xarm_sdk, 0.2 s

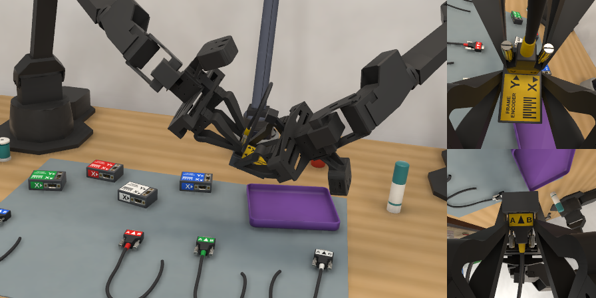R 355 12 171, -8 77 -63, -96 12 26, 28. L 347 22 137, -29 -78 -55, -95 14 30, 39. Camera 1203 120 522, -91 -14 -40, -18 98 6
right.set_servo_cartesian([355.2, 11.9, 170.5, 157.5, 47.0, -113.9])
right.set_gripper_position(366)
left.set_servo_cartesian([347.2, 22.0, 137.1, 151.8, -51.1, -75.6])
left.set_gripper_position(508)

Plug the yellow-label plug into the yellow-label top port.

right.set_servo_cartesian([356.0, 12.3, 170.9, 157.5, 47.1, -114.0])
right.set_gripper_position(559)
left.set_servo_cartesian([347.1, 22.0, 137.1, 151.9, -51.2, -75.6])
left.set_gripper_position(451)
